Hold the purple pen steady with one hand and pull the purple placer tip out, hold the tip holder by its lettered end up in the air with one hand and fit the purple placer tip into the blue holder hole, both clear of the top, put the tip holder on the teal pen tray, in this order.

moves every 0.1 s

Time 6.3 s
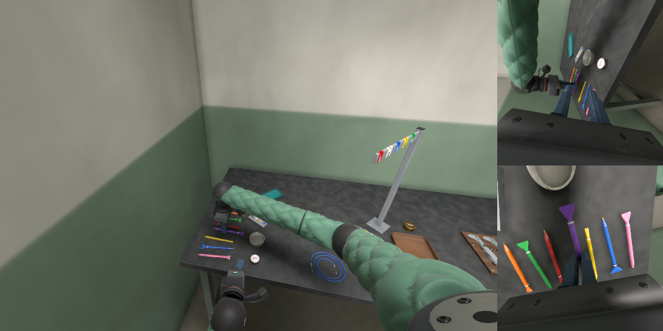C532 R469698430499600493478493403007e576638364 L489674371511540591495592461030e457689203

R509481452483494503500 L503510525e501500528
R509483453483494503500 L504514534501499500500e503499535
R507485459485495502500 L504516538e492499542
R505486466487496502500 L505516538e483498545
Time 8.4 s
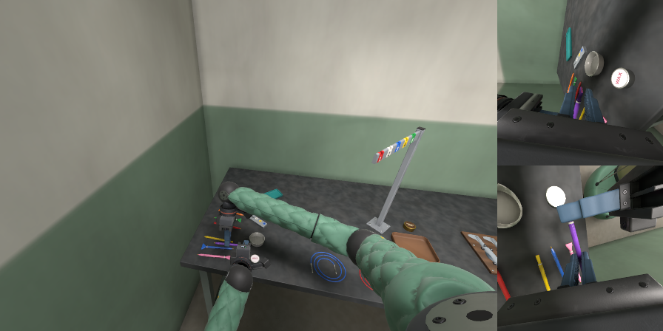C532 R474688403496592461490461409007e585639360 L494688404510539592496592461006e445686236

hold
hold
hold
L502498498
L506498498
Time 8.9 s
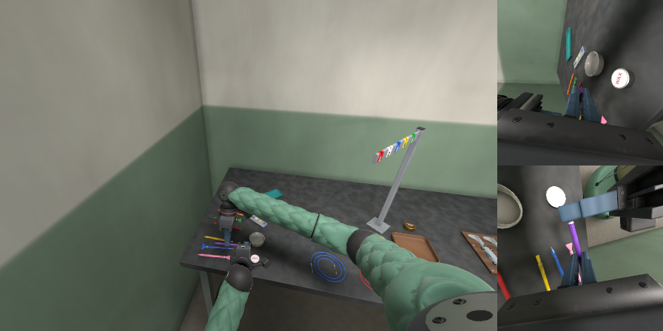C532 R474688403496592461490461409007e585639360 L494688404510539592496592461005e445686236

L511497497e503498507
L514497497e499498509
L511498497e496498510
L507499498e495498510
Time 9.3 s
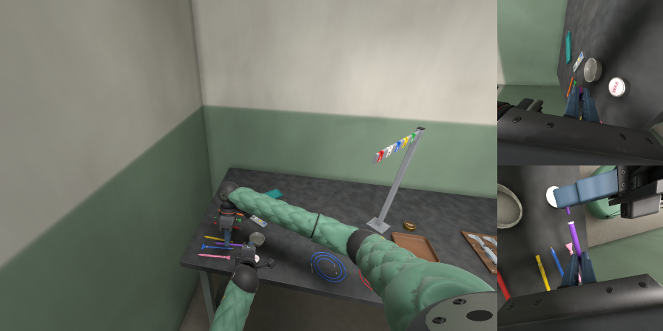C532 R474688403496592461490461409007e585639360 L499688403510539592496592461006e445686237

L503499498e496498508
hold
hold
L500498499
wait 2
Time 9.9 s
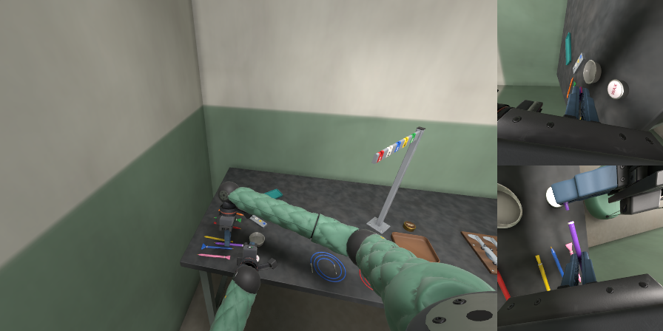C532 R474688403496592461490461409007e585639360 L500688403510539592496592461005e444686238

L500498498
hold
hold
L500498499
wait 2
R499500503502500500500 L497498499499500497500
R498503508504501500500 L494498499498500494500
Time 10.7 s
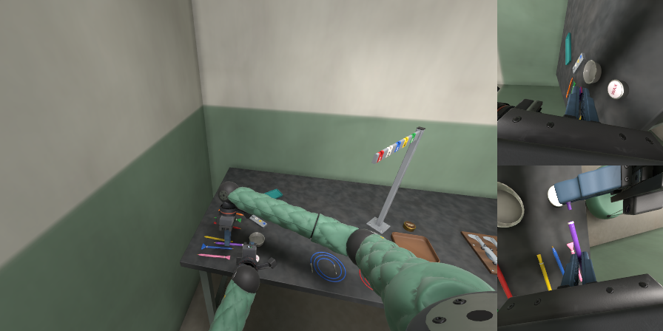C532 R474689404496593463490462408007e585639360 L499688403511540591498592460005e444686238

R496507517507502499500 L490499499496500489500
R494511526510503498500 L485499498494500484500
R492515536513505497500 L479499499493501479500e473498508
R490518543516506497500 L476499499491501474500e465497509
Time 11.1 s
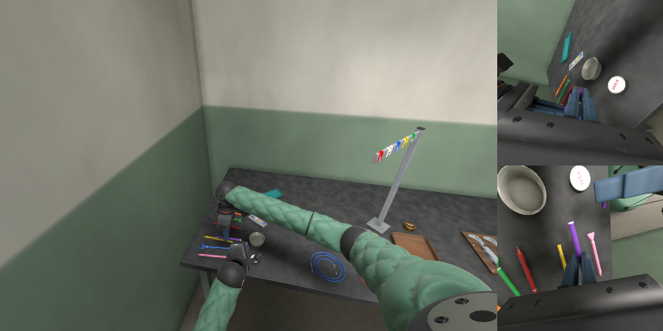C532 R471695418497597478483477404007e580638362 L492688403523544587522585452005e437686238

R490518543517505497500 L474497499490501472500e465496509
R492515540516505498500 L474497499490500471500e465495508
R494514530513504499500 L474496499490500471500e464494508
R496512519509502499500 L474496499490501471500
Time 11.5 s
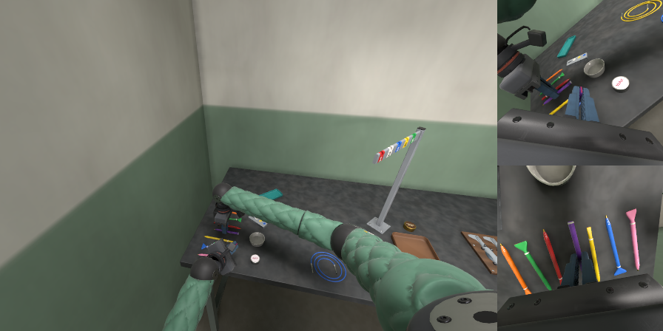C532 R469702433499600497477497403007e575638364 L482687403542543580554560440005e423684239

R498511510505501499500 L474496499490501471500
R499511503 L473496499490501471500
R500511500 L474496498491501471500
R499508499 L474495499491500473500
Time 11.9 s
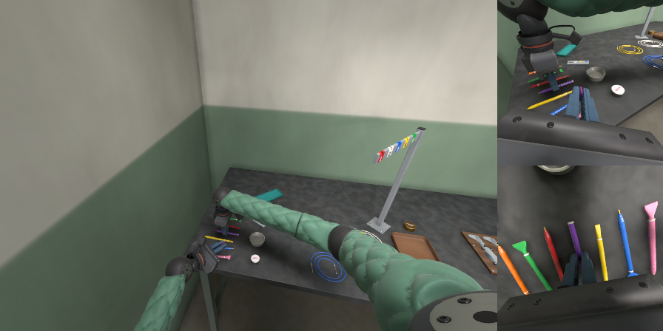C532 R469708435500600500476500403007e573639364 L470686403559532574571522433005e411682239

R499504498 L478495499492500477500
R500500498 L483496499494501481500
L488497499496501487500
L492497499497500492500
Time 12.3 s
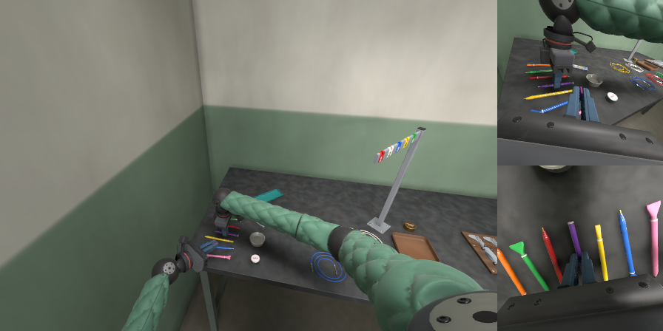C532 R469709435500600500476500403007e573639363 L463685403566523571573498432005e408681239

hold
L499499499500500499500
hold
hold
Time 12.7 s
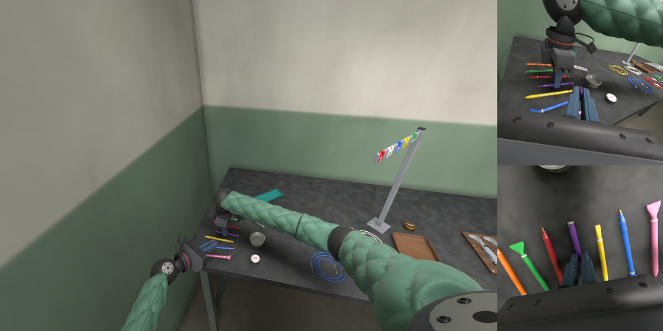C532 R469709435500600500476500403007e573639363 L463685403567522571573496432005e408681239

R500498499500500500514 L500498498
hold
hold
hold
hold
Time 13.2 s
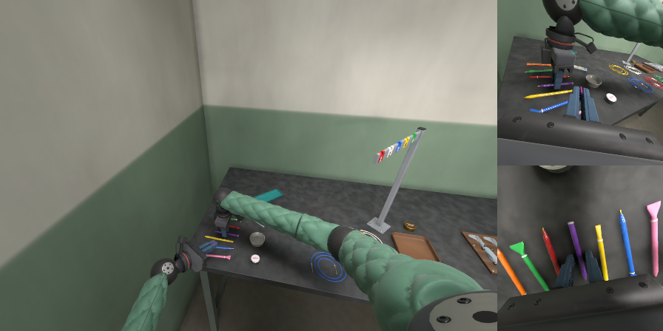C532 R469709435500600500476500403021e573639363 L463685403567522571573496432005e408681239

R499492499
R500484499
R502473500500501500500
R507467503500503500500
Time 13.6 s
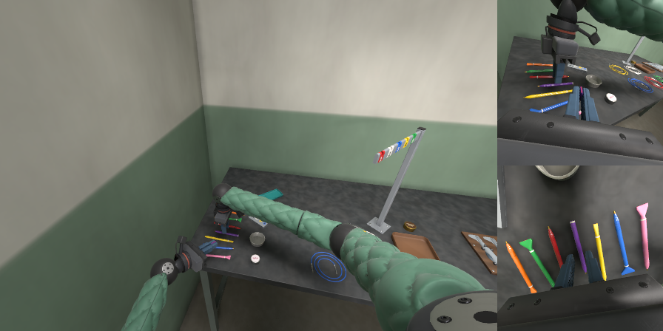C532 R469701435500600500475500403021e574638364 L463685403567522571573496432005e408681239

R521473512501509500500
R537484521500515500529
R546492526500518500500
R548494529500519500500
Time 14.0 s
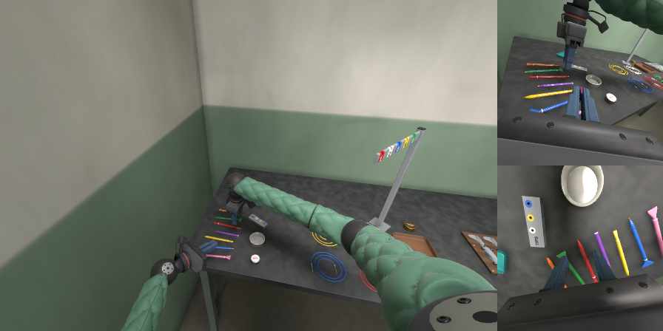C532 R485695445500600500454500411051e582634364 L463685403567522571573496432005e408681239

R548494528500520500500
R545495526500519500500e512492502
R535502519500514499500
R523509513500509499500
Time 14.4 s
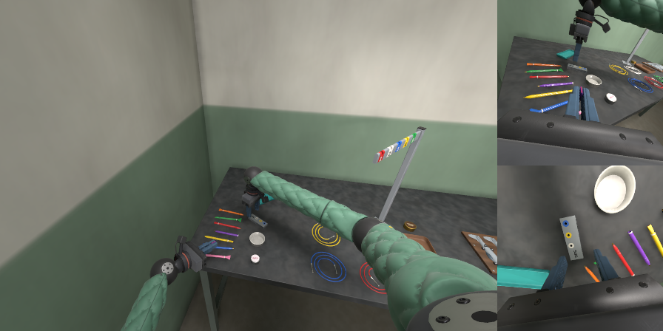C532 R502695455500600500434500425050e590631364 L462685403567522571573496432005e407681239

R510514505
R503512501501501500500 L499498499
R499507498
hold
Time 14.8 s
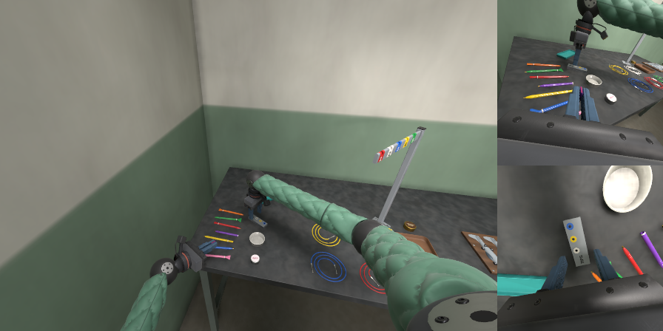C532 R504700456500600500432500426050e590633363 L462685403567522571573496432005e408681239

R500498499
hold
L500499499
hold
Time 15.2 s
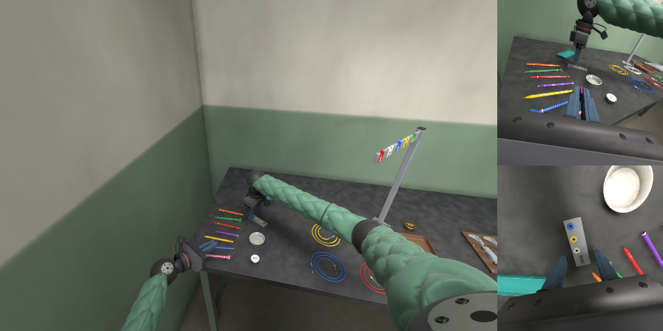C532 R504700457500600500433500426050e590633363 L462685403567522571573496432005e408681239

R499498498
R499497498
hold
hold
R499498499
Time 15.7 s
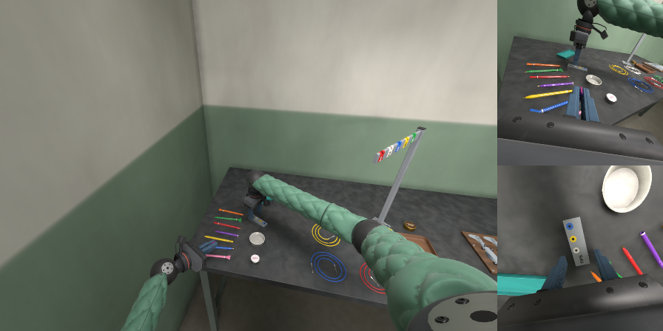C532 R504700456500600500433500426050e590633363 L462685403567522571573496432005e408681239

hold
R499500499
R500505499
R500510500500501500500
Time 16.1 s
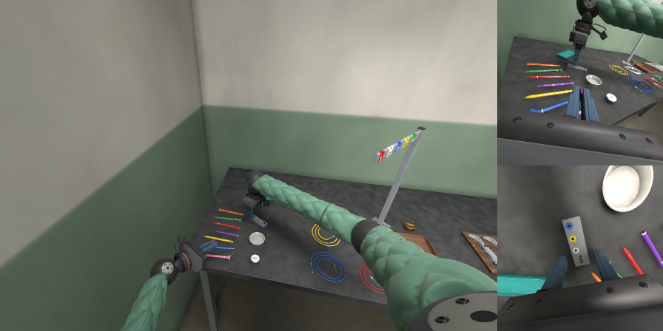C532 R504701457500600500433500426050e589633363 L463685403567522571573496432005e408681239

R499514500
R498513500
R499511500
R500507500
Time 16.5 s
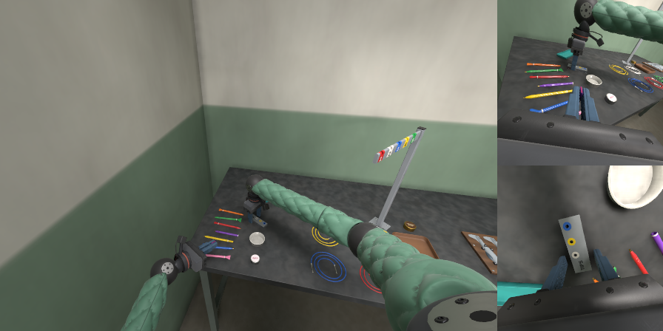C532 R504708457500600500432500427050e586635362 L463685403567522571573496432005e408681239

hold
hold
hold
R500498498500500500460
R499498499500500500460
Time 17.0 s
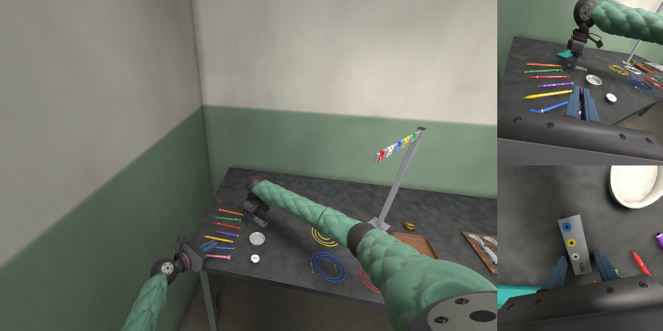C532 R504709457500600500432500427050e586635362 L463685403567522571573496432005e408681239

R499498499500500500460
R500498499500500500464
hold
hold
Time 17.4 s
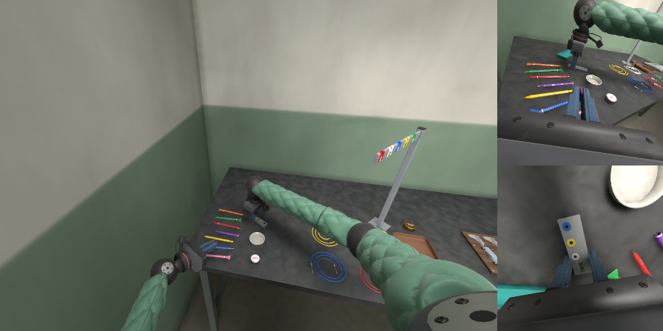C532 R504709457500600500432500427031e586635362 L463685403567522571573496432005e408681239

R499495498
R499489498
R499480498500502500500
R497471498500504499500
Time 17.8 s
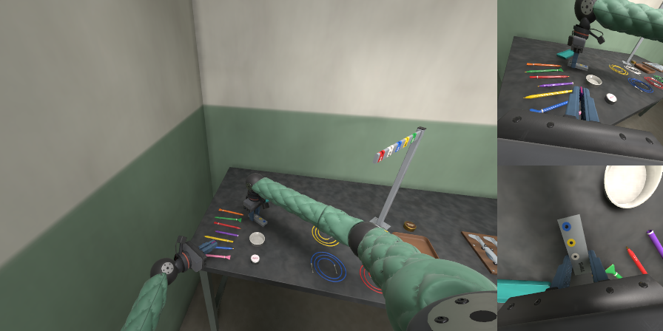C532 R503703457500600500431500428031e587634362 L463685403567522571573496432005e408681239

R491472495499510499500
R483481492497519499500
R477489489496526498500
R472489487495532497500
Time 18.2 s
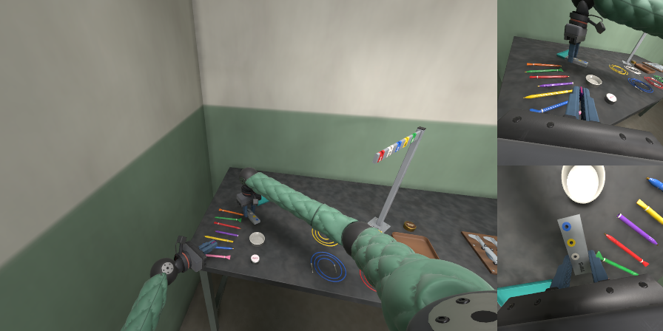C532 R497697455501600496415499448031e582635364 L462685403567522571573496432005e407681239

R470489486495535498500e466508503 L499496501
R469489486495535499500 L499493506
R468489485494536499500 L499487515
R469490485494535500500 L497481524
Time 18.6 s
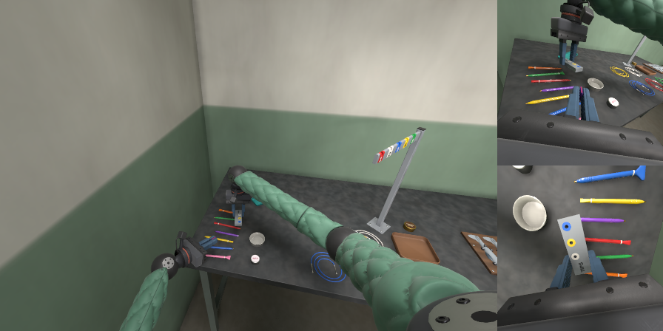C532 R482693448498599486400499505031e571640363 L462682408567522571573496432005e408681242

R470489487495533500500 L496476531
R473490488495530501500 L496476532e497485540
R476491490496525501500 L497476532
R482493491497520501500 L496478531
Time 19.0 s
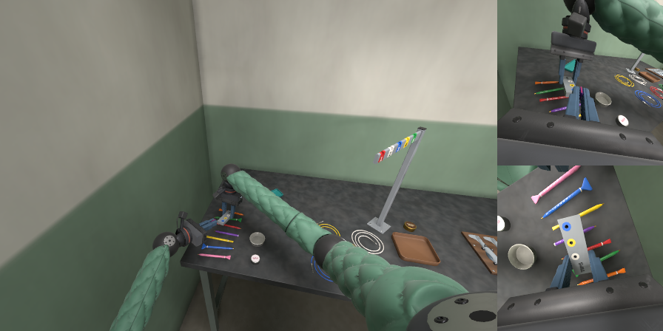C532 R472689444491598482409499543031e562645360 L461673421567522571573496432005e407675257

R487494493498515500500 L498483526
R492496495499509500500 L502493519
R496496497500505500500 L505503512
L506509508
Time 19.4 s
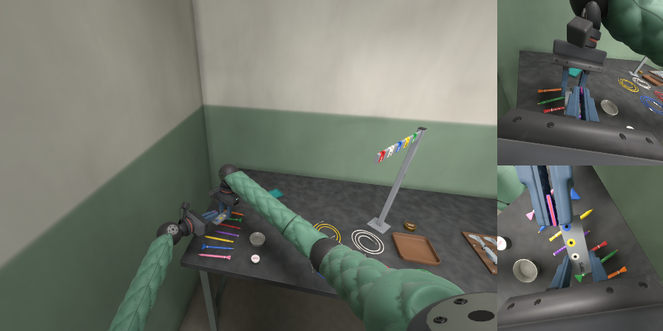C532 R468688442488598482418500557031e559648358 L462671431567522571573496432005e409671266

R499498499 L506510506
L505509504
L504506502
L502502500
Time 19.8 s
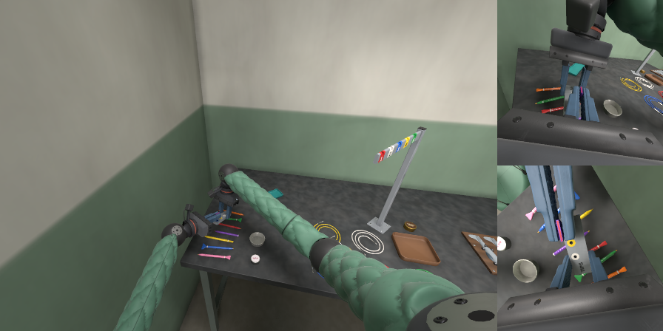C532 R468688442488598482418500557031e559648358 L464676433567522571573496432005e412671268

hold
hold
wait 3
R501498498
hold
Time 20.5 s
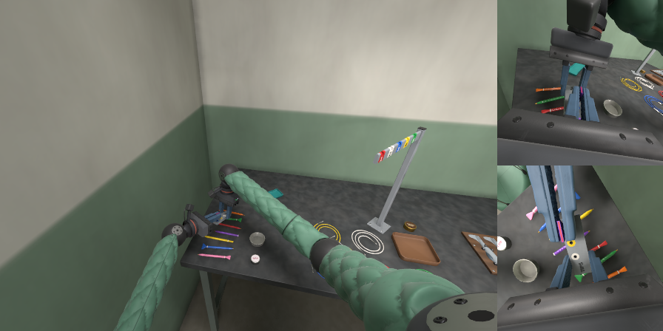C532 R468688442488598482418500557031e559648358 L464676433567522571573496432005e413671268

hold
hold
R499498499 L499500498
L499502498
L500503497
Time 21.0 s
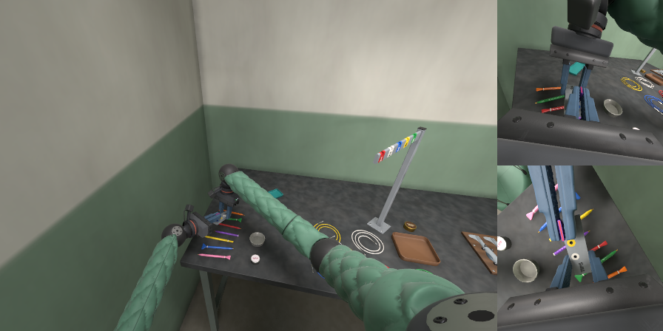C532 R468688442488598482418500557031e559648358 L464676433567522571573496432005e413671268

L500503497
L499503498
L499502498
L499503497
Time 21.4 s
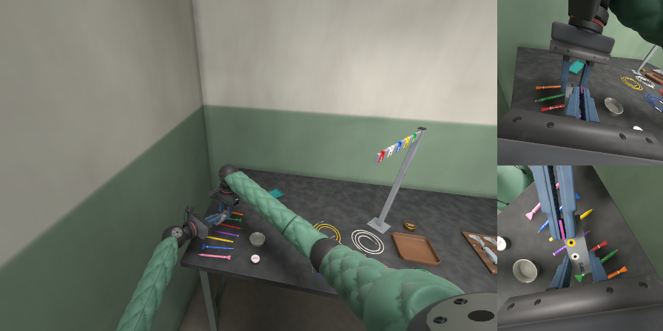C532 R468688442488598482418500557031e559648358 L464678433567522571573496432005e413671267

L499503497
L499504497
R500496499499500501500 L499504497
L499504497
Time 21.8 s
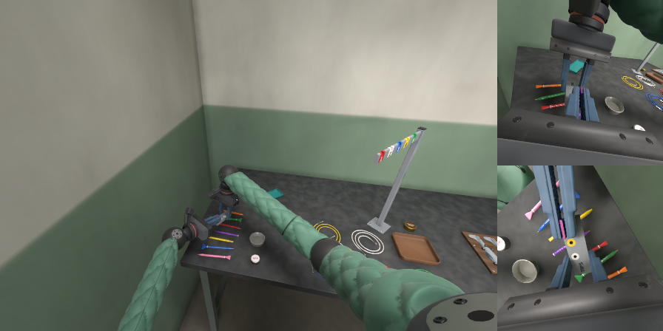C532 R468689442488598483418500557031e559648357 L464680432567522571573496432005e414672267

L499504497
hold
hold
L499501498
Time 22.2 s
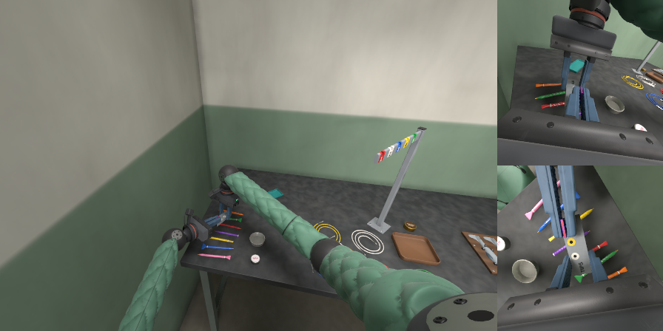C532 R468689442488598482418500557031e559648357 L464680432567522571573496432005e414672266

hold
hold
L499500497502500499500
L499500497504500498500
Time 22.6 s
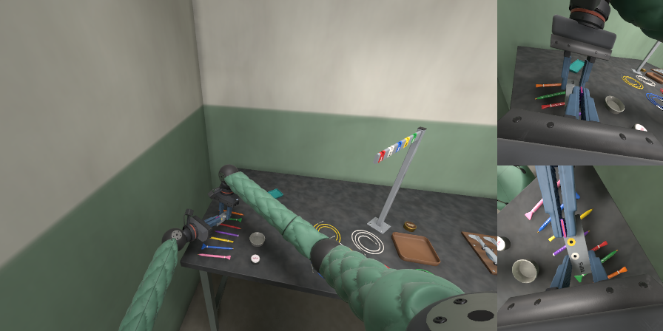C532 R468689442488598482418500557031e559648357 L464680432567520571573497432005e415672266

L499501497503500498500
L499502497
hold
hold
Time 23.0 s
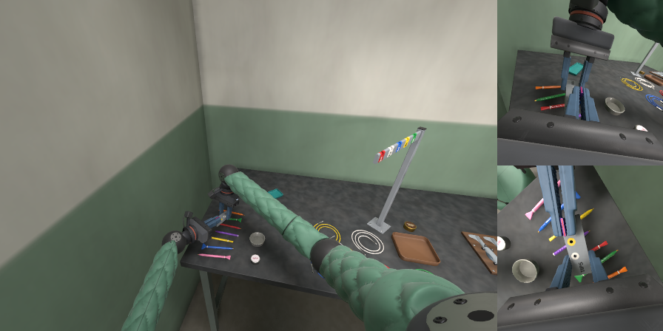C532 R468689442488598482418500557031e559648357 L464681432567516572573497432005e417673265

L499502498
hold
hold
L499500498
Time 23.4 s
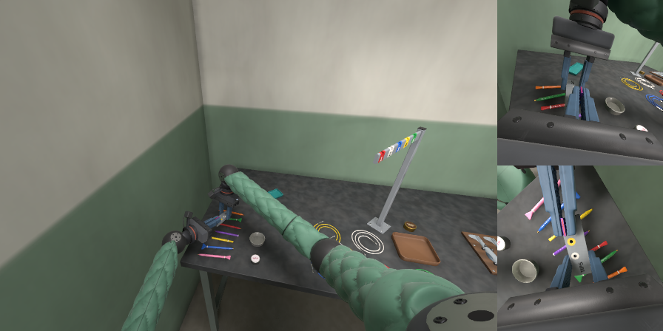C532 R468689442488598482418500557031e559648357 L464681432568516572573497432005e417673266

L499499498
L499498498
L499497498
hold
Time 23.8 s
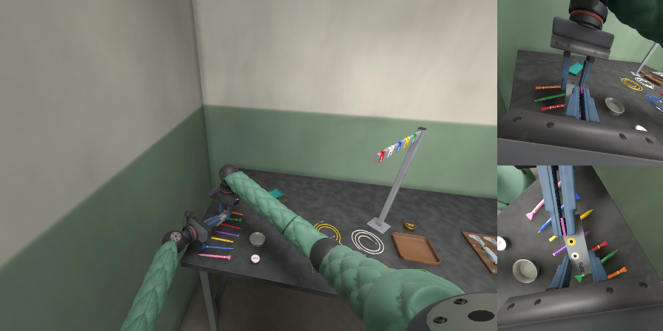C532 R468688442487597482418500557031e559648358 L464680432567517572573497432005e416673266

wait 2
L499498498500500500540
L500498498500500500540
L500498498500500500540
L499498498500500500540
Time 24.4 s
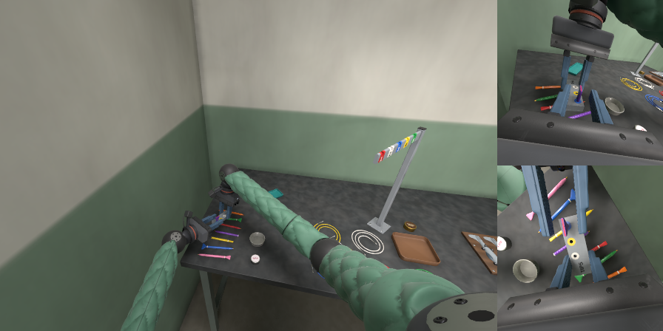C532 R468688442487597481418500557031e559648358 L464680432568517572573497432035e416673265

L499497499500500500532
hold
hold
hold
L500498498502500502500
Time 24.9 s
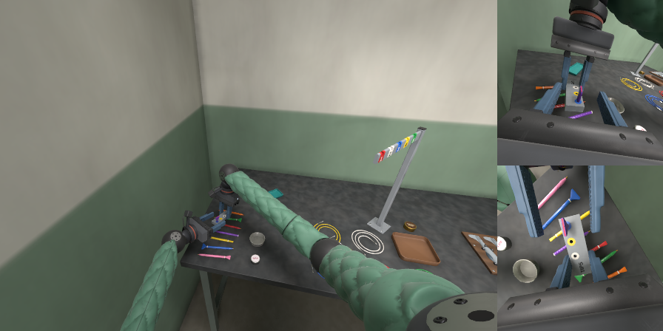C532 R468688442487597481418500557031e559648358 L464680432568517572573497432067e416673266

L500499498505501505500
L499499499510502510500e498496507
L499499499516503516500
L499499498522504522500
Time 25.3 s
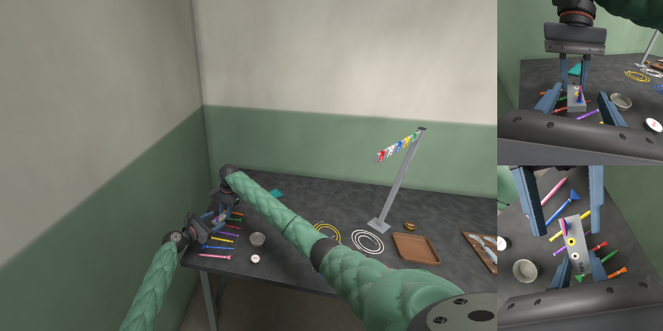C532 R468688442487597481418500557031e559648358 L463680432567516572570518431067e415672265

L500500498526506527500
L500500499528506529500
L499500499529506530500
L500500498529506530500
